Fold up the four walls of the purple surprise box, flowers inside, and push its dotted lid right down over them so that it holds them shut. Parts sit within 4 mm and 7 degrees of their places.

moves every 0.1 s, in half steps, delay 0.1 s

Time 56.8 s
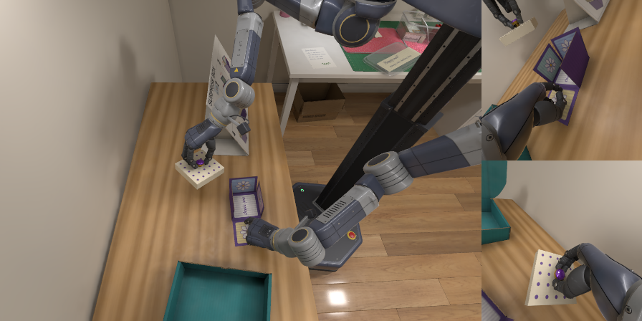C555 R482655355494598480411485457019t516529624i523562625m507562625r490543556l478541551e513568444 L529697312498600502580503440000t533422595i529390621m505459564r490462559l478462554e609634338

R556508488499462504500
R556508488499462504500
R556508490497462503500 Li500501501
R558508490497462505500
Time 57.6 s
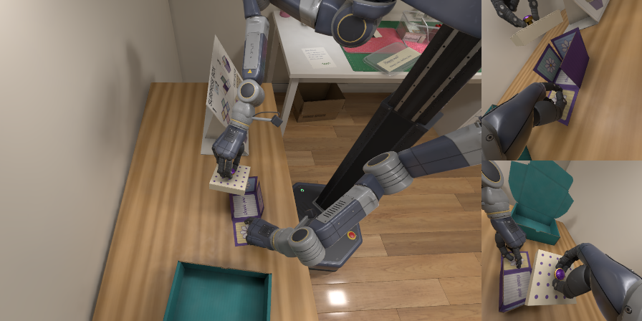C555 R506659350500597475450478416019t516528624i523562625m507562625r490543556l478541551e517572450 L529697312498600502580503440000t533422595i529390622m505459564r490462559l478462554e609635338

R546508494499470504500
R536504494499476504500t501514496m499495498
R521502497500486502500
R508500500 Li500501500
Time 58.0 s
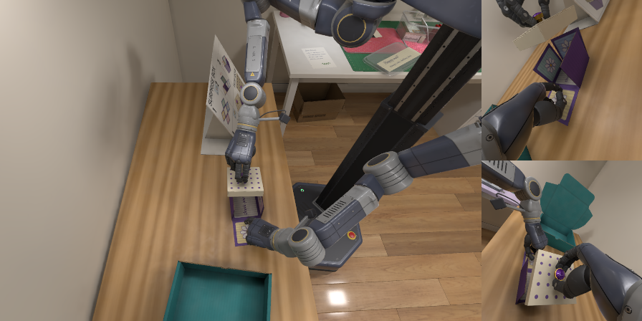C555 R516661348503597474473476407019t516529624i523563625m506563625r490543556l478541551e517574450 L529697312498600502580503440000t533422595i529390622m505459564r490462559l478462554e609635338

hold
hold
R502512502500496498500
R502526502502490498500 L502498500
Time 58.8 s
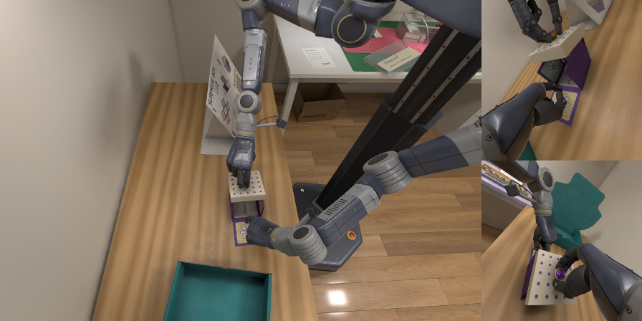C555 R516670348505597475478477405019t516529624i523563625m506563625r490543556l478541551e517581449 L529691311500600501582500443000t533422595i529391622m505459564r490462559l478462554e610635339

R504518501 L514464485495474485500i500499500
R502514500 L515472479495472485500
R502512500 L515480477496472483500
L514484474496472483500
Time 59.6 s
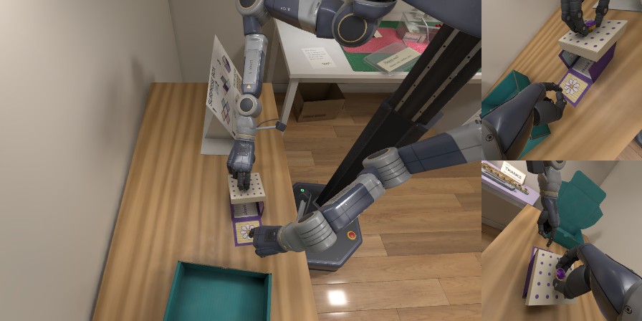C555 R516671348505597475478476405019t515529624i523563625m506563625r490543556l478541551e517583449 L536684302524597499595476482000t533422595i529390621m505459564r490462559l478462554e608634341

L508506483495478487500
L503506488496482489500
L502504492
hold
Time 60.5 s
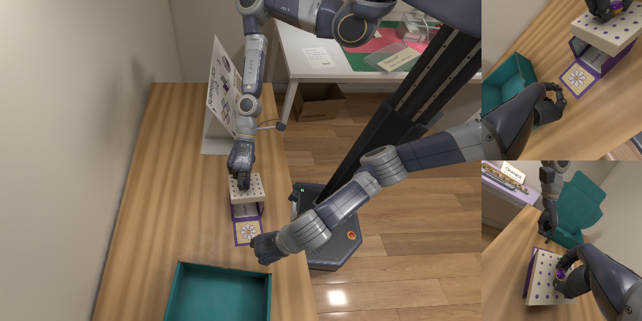C555 R516671348505597475478476405019t515529624i523563625m506563625r490543556l478541551e517583449 L537685299532595500595468496000t533422595i529390621m505459564r490462559l478462554e606632341

L503534503
L502526502
L501514506
L502508511
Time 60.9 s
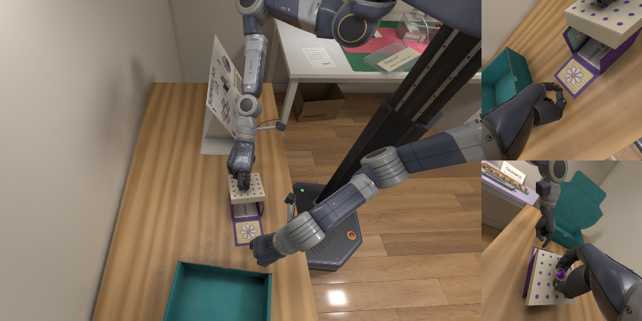C555 R517671349505597475478476405018t515529624i523563625m506563625r490543556l478541551e517583449 L537691300534594499594466496000t533422595i529392622m505459564r490462559l478462554e607633340

L502508517i501498499
L501506521
L503500515i503498499
L502494509i504498499
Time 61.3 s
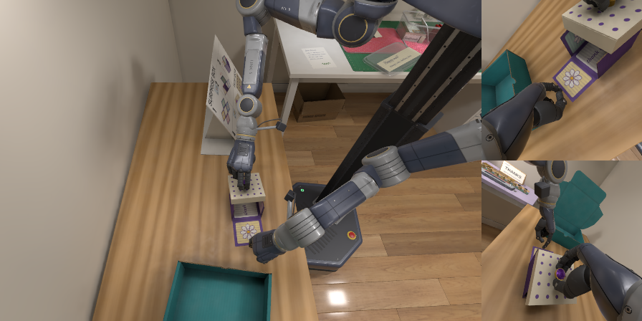C555 R517671348505597475478476405018t515529624i523563625m506563625r490543556l478541551e517583449 L537691302533594499594467497000t533422595i526391622m505459564r490462559l478462554e608633342

L500486508i504498499
L500480508504502499500i505498499
L501476506514504501500
L501474506526504504500
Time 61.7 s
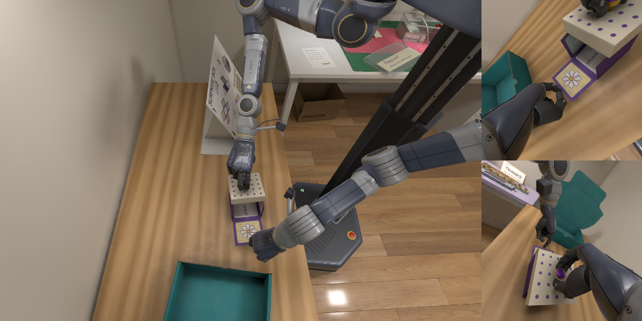C555 R516671348505597475478477405018t515529624i523563625m506563625r490543556l478541551e517583449 L537688303534594500594466497000t533422595i525390621m505459564r490462559l478462554e607633342

L500474508534504504500i506498499
L499474512536504504500i509498499
L498478516532504503500i510498499
Rt501513496i499494498m500493497 L501486515526504502500i508499499
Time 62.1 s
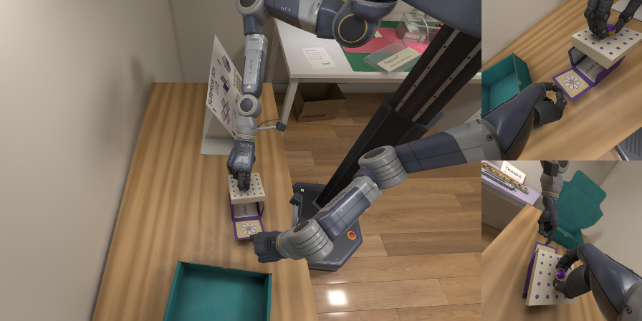C555 R517671348505597475478477405018t515529624i523563625m506563625r490543556l478541551e517583449 L537683305531593521595471489000t533422595i530389621m505459564r490462559l478462554e602630338

L500486508522502503500i503500500
L500488508522500503500i502501500e481486492
L498494516522500503500
L497500524522500503500i500501501
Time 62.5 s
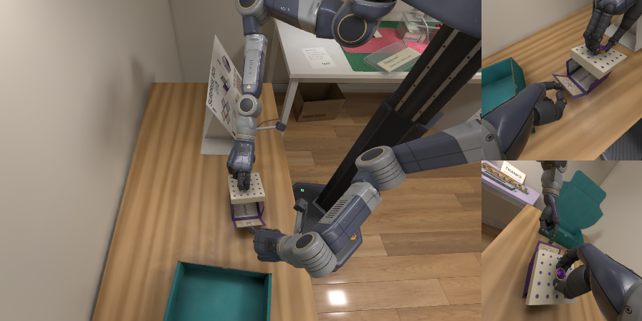C555 R516671348505597475478477405018t515529624i523563625m506563625r490543556l478541551e517583449 L536680308529588536596475484000t533422595i535389621m505459564r490462559l478462554e599627336

L493504531522500503500i499501501
L493506533522500503500i498501501
L493508531520500502500i498500500
L496508526516500502500i498499500
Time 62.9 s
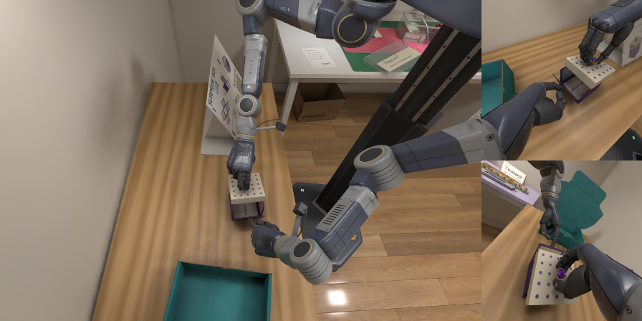C555 R516671348505597475478477405018t515529624i523563625m506563625r490543556l478541551e517583449 L535681314528583549596479481000t533422595i533390621m505459564r490462559l478462554e598627336

L498506518508500502500i497499500
L500502510i497500500
L501500504i497499499
Li498499499
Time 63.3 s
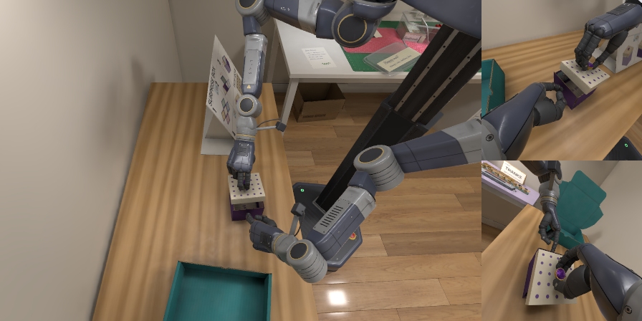C555 R516671348505597475478477405019t515529624i523563625m506563625r490543556l478541551e517583449 L533682319527579555596482479000t533422595i529390622m505459564r490462559l478462554e598627336

Li498500500
hold
Li500501500
Li502500500
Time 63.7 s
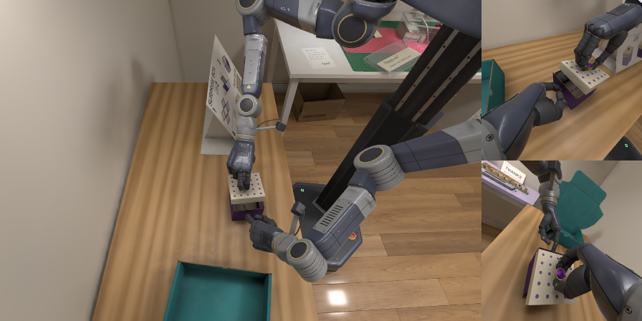C555 R516671348505597475478477405019t515529624i523563625m506563625r490543556l478541551e517583449 L533682319527579555596482479000t533422595i527390621m505459564r490462559l478462554e598627336

Li502500500
L502502500
hold
hold
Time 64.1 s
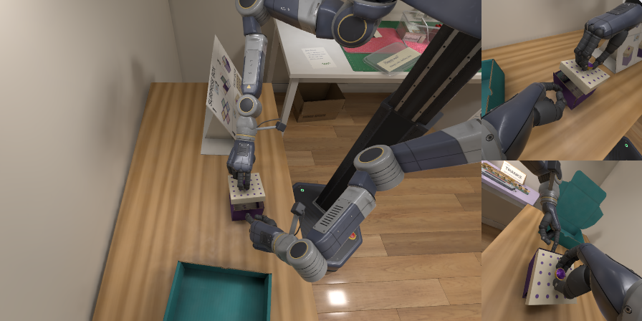C555 R516671348505597475478477405018t516529624i523563625m506563625r490543556l478541551e517583449 L533682319527580555596482479000t533422595i529390621m505459564r490462559l478462554e598627336

hold
R504506493496500501500 L500498500
R504502482490500500500
R506496475
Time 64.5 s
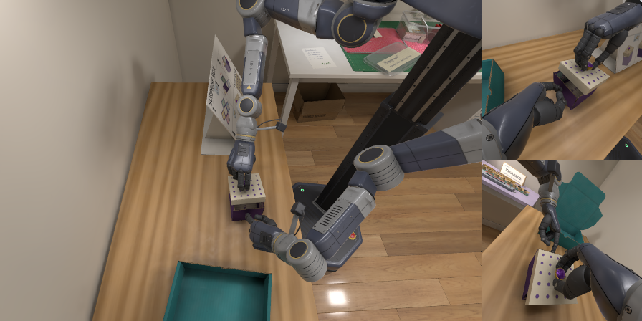C555 R517671347506596471478473406019t516530624i523564625m506563625r490543556l478541551e519586450 L533682319527579555596482479000t533422595i529390621m505459564r490462559l478462554e598627336

R506494473 L502500500i501500500
R505494477502500500500
R505496485508500502500
R507502487516500504500
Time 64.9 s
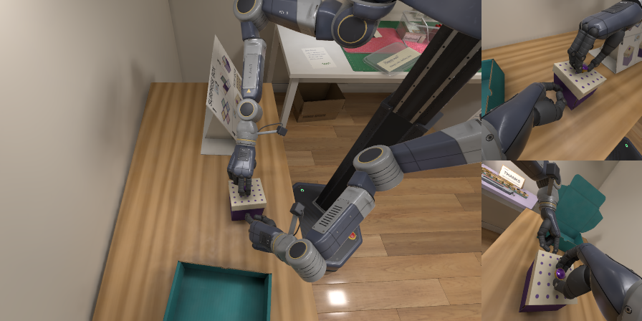C555 R517671342505596474478476406019t516530624i523563625m506563625r490543556l478541551e515584444 L533682319527579555596482480000t533422595i529391621m505459564r490462559l478462554e598627336

R505504485522500503500
R503502488 Li500499500
R501500494506500501500
hold
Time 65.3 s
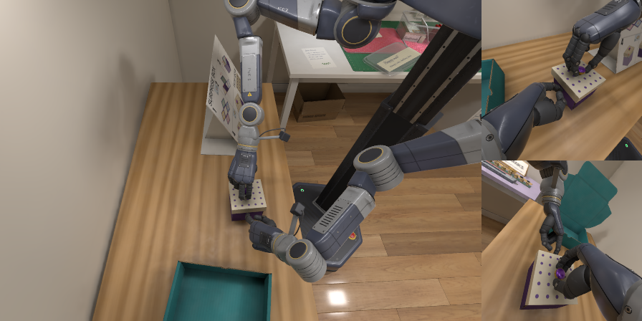C555 R517672341504599484478485404019t516530624i523563625m506563625r490543556l478541551e509576434 L533682319526579555596482480000t533422595i529390622m505459564r490462559l478462554e598627336

L503498503
Rt500512497i499492498
Li501499499
hold
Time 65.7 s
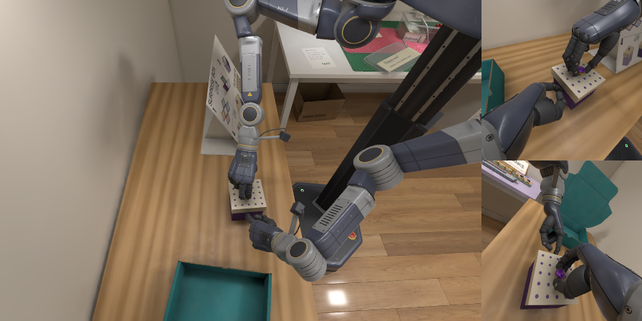C555 R517671341504599485478486403019t515529624i523563625m506563625r490543556l478541551e509575433 L533682319527579555596482480000t533422595i528390621m505459564r490462559l478462554e598627336

R504502499504500501500 L505502495i501500499
R504506499510500502500 L507508487i501500500
R503508495516500504500e482458432 L519504469
R502508492520500504500e483446410 L537492447i500500501
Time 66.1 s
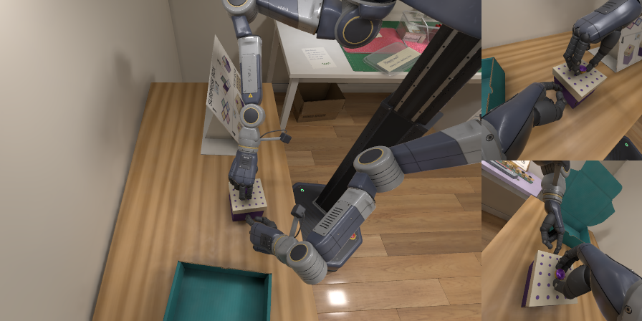C555 R518672341503599489478490403019t515529624i523563625m506563625r490543556l478541551e508573429 L534683317527579555596482479000t533422595i529390621m505459564r490462559l478462554e598627335

R502508492518500504500 L538488449
R503506497510500502500 L522494476i499501500
R502504500504502501500 L507498497
hold
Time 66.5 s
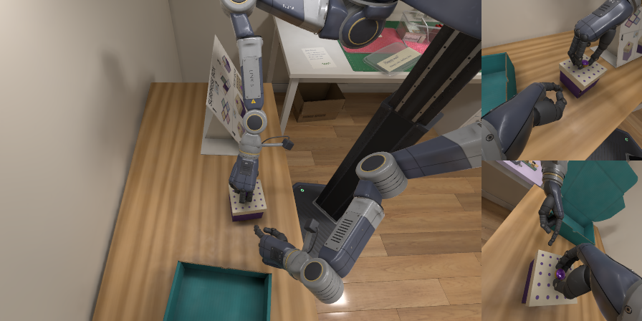C555 R518673340501600500478500402018t515529624i523562625m506562625r490543556l478541551e505563414 L540682309526579555596482479000t533422595i529391621m505459564r490462559l478462554e599628332

R502504502500500500500
hold
hold
Re500508502
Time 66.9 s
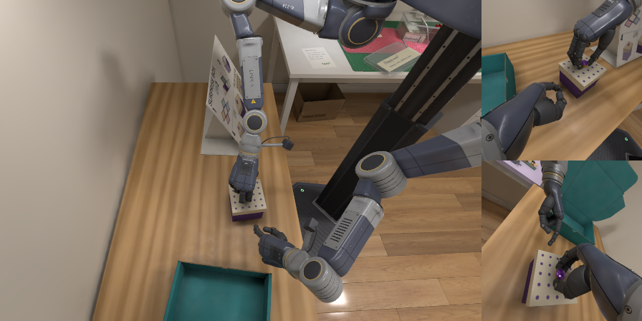C555 R518673340501600500478500402018t515529624i523562625m506562625r490543556l478541551e505563413 L540682309527579555596482479000t533422595i529391621m505459564r490462559l478462554e599628332

Re500522516
Re500528527 Le496496499
Re501532531
Re502534529
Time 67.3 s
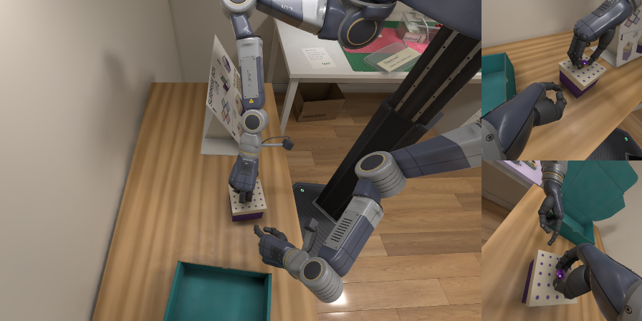C555 R518673340502600500478500402018t515529624i523562625m506562625r490543556l478541551e505567418 L540682309527580555596482479000t533422595i529390621m505459564r490462559l478462554e598628332

Re503536531
Re506542538
Re508544537
Re512550540
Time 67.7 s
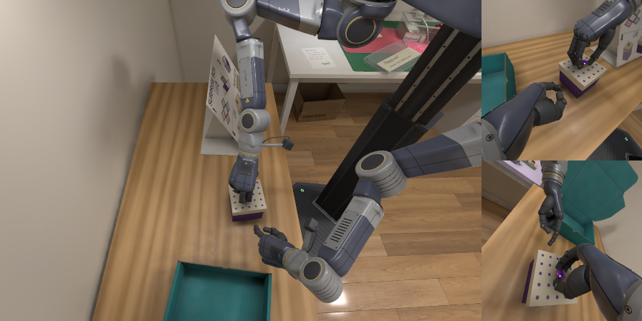C555 R518673340502600500478500402018t515529624i523562625m506562625r490543556l478541551e506572423 L540682309527579555596482479000t533422595i529390621m505459564r490462559l478462554e598627332

Re515556540
R502504502e521564542
Re527570543
Re533576536
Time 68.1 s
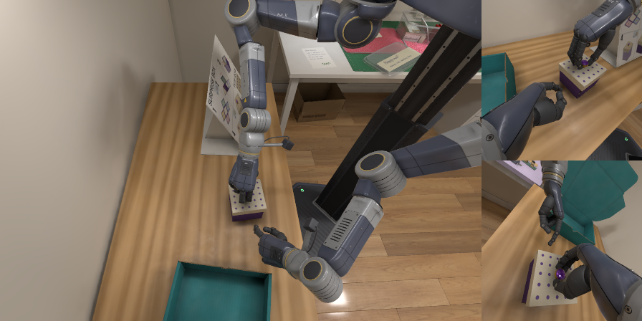C555 R518673340502600500478500402018t515529624i523562625m506562625r490543556l478541551e511587434 L540682309527579555596482479000t533422595i529390621m505459564r490462559l478462554e598627332

Re539580535
R502502502t501507498i500497499m500497499e537568527 L515490499
R502500502t500501500i500499500m500499500e520534513 L535472500
R502498502t500499500i500501500m500501500e506510501 L549460499
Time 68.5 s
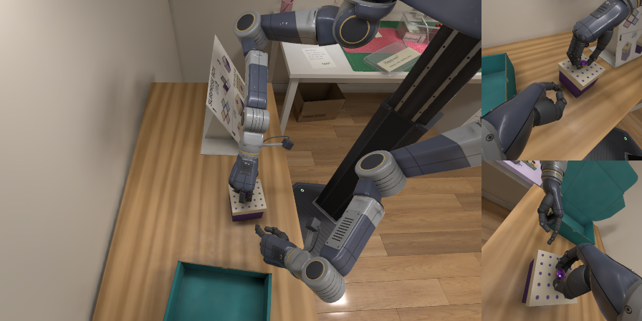C555 R518673340502600500478500402019t515528624i524562625m506563625r490543556l478541551e517598440 L541680309526580555596482480000t533422595i529390621m505459564r490462559l478462554e599628332

R502498500t500497500i500503500m500503500e502504500 L555456500
R502496500t500497500i500504500m500504500 L553460500
R502494500t500493500i500509500m500508500r500499502l500499501 L543466499
R502484500t500492500i500511500m500510500l500499503 L531476501
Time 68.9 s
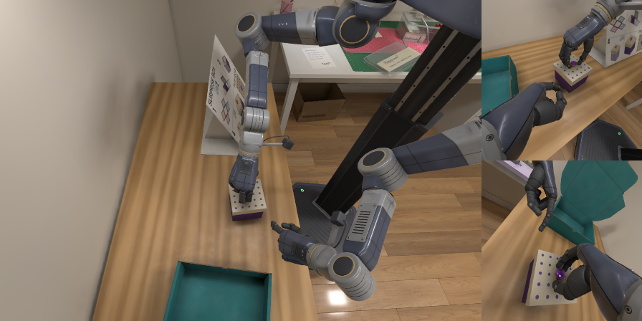C555 R518673340502600500478500402029t515524624i524568625m506568625r490543557l478541551e518599440 L553671309526580554596482480000t533422595i529390621m505459564r490462559l478462554e604631338

R502466498r500498506l501498506
R506450508r500499504
R513440523
R521436535m500501500r500500502l500500503
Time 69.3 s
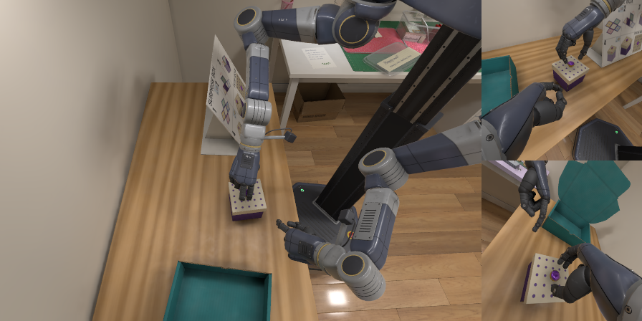C555 R519663342501600500478500402043t515518624i524576625m506575625r490541562l479539557e517594444 L555669309527579555596482479000t533422595i529390621m505459564r490462559l478462554e605632338

R524434538l500500502
R523438536r500500502l500500502e509452533
R518450529r500500502
R513466517
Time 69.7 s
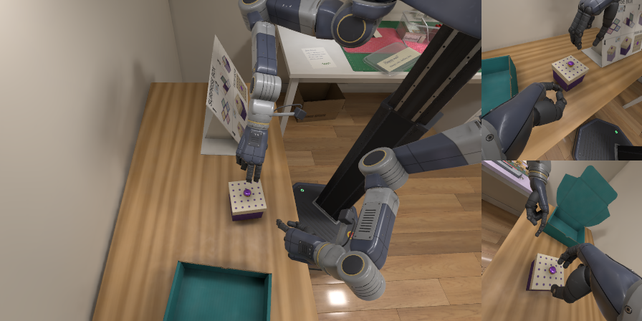C555 R523650350501600500478500402043t515518624i524576625m506576625r490541564l479539559e520585452 L555669309527579555596482479000t533422595i529390621m505459564r490462559l478462554e605632338

R508486508r500500502
hold
hold
R502498500
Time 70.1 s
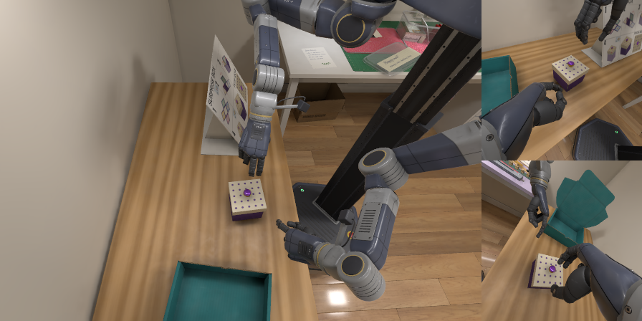C555 R524648351502600500478500402044t515518624i524576625m506576625r490541566l479539559e520583453 L555669309527579555596482479000t533422595i529390621m505459564r490462559l478462554e605632338

hold
hold
hold
hold
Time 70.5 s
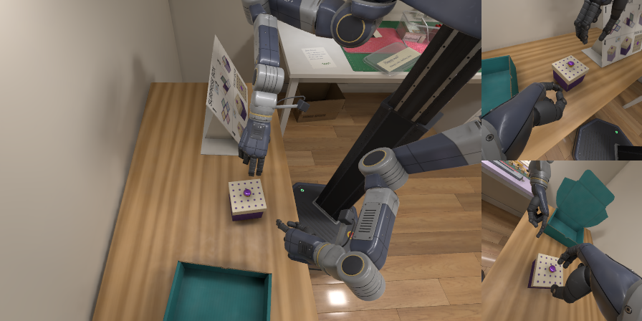C555 R523648351502600500478500402044t515518624i524576625m506576625r490541566l479539559e520583453 L555669309527579555596482479000t533422595i529390621m505459564r490462559l478462554e605632338

hold
hold
hold
hold
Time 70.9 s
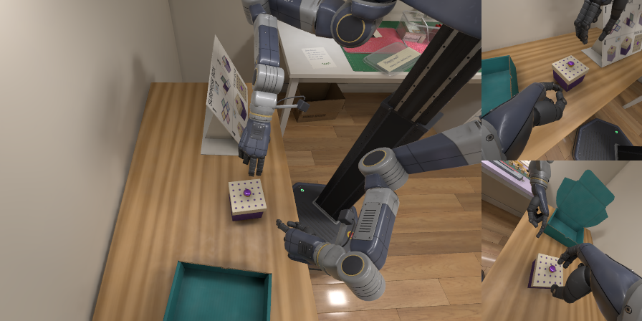C555 R523648351502600500478500402044t515518624i524576625m506576625r490541566l479539559e520583453 L555669309527579555596482479000t533422595i529390621m505459564r490462559l478462554e605632338

done
